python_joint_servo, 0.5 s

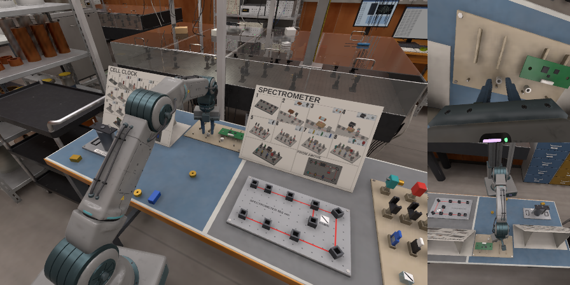R joints 15 47 5 61 -4 73 -16, 690 -145 36, 0 -1 -100, 9 -100 0, 30. Torso joints 425. Base. Camera -78 -333 595, 77 16 -62, 19 -98 -1
arm.servo_j([0.264, 0.813, 0.080, 1.066, -0.066, 1.266, -0.276])
arm.gripper.move(0.030)
torso.move(0.425)
base.move(0.000, 0.000, 0.000)

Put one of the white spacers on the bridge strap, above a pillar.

arm.servo_j([0.269, 0.816, 0.082, 1.089, -0.062, 1.233, -0.278])
arm.gripper.move(0.010)
